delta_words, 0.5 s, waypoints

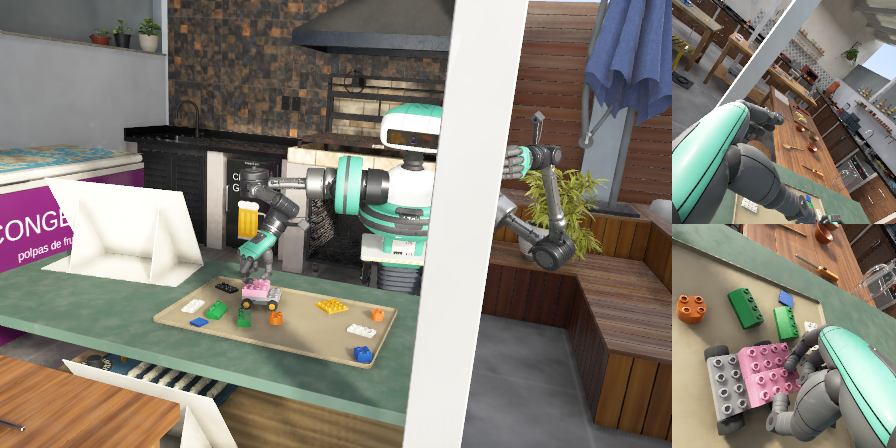R -179 513 1290, 0 100 0, -69 0 -72, 16, tips 16 24 107, 18 66 107, 6 45 64, -10 42 57, -22 41 52. L 376 137 1268, -99 16 -2, -1 9 100, 96, tips 15 12 123, 21 -106 124, 4 -106 125, -13 -107 122, -28 -104 102. Base. Camera 568, 2 25 97, 100 -7 0

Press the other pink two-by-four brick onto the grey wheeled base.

R up 4 tipaway 0 close 15t500505498i501492498m500500499r501500499l500501500 L left 1 near 1 tipaway 0 B500500500
